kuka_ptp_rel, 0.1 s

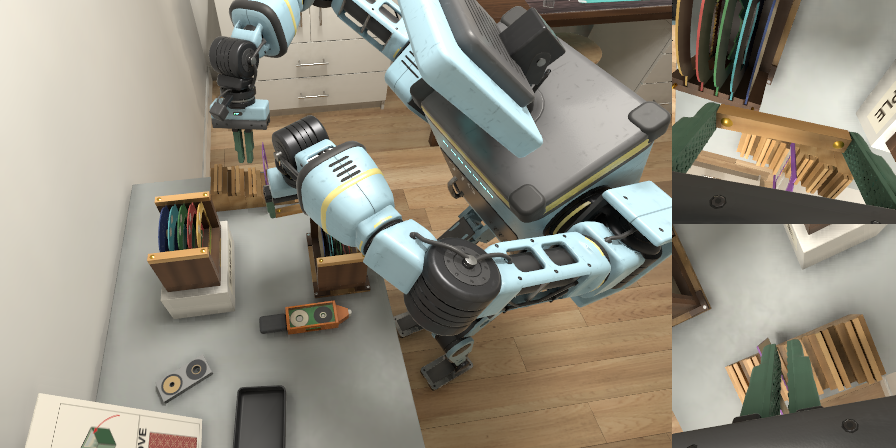R joints -16 126 47 103 -59 65 -28, 522 -290 189, 14 27 -95, 89 -46 -1, 8. L joints 135 1 -91 81 109 -81 161, 466 -110 193, -2 -20 -98, 99 -16 1, 103. Torso joints 377. Base. Camera 637 399 860, -26 -53 -81, -91 42 1

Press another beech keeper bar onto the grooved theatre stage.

R: GRIP(8.4)
L: PTP_REL {A1 -0.32, A2 -0.12, A3 0.27, A4 2.94, A5 -0.41, A6 0.82, A7 1.58}
L: GRIP(90.0)
